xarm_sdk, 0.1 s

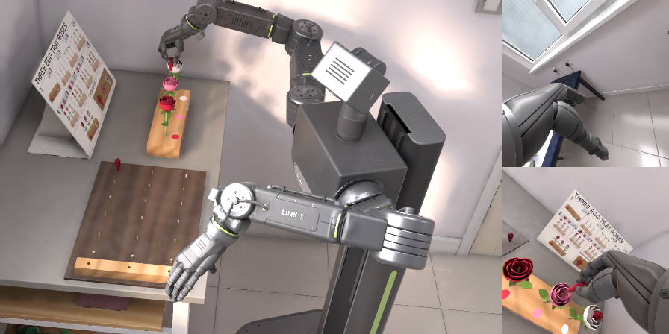R 326 -654 260, 0 0 -100, 93 -38 0, 6, tips 13 30 104, 20 46 105, 5 52 105, -9 35 47, -18 35 43. L 483 272 353, 0 0 -100, -94 -34 0, 81, tips 13 10 103, 18 -89 104, 3 -90 105, -11 -90 102, -24 -88 86. Base. Camera 726 1116 1402, -28 -71 -65, -95 29 10
right.set_servo_cartesian([325.6, -653.6, 259.5, -180.0, -0.1, 67.8])
right.set_gripper_position(62)
right.move_thumb(13.0, 30.2, 104.1)
right.move_index(20.4, 45.5, 105.0)
right.move_middle(5.1, 51.8, 105.4)
right.move_ring(-8.8, 35.2, 47.1)
right.move_little(-18.3, 35.2, 42.8)
left.set_servo_cartesian([483.4, 271.6, 352.6, 179.9, 0.1, -70.3])
left.set_gripper_position(850)
left.move_thumb(12.7, 10.4, 103.3)
left.move_index(17.7, -89.0, 104.2)
left.move_middle(3.3, -89.5, 105.2)
left.move_ring(-10.5, -90.1, 102.1)
left.move_little(-23.7, -87.9, 85.7)
base.move(0.0, 0.0, 0.0)

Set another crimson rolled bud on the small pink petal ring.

right.set_servo_cartesian([326.6, -653.1, 244.5, -179.9, -0.1, 67.8])
right.set_gripper_position(0)
right.move_thumb(14.0, 43.5, 99.2)
right.move_index(18.4, 40.6, 103.2)
right.move_middle(5.2, 43.5, 101.7)
right.move_ring(-9.0, 35.4, 46.8)
right.move_little(-17.8, 34.4, 42.6)
left.set_servo_cartesian([483.6, 271.5, 352.5, 179.9, 0.0, -70.3])
base.move(0.0, -0.1, 0.0)
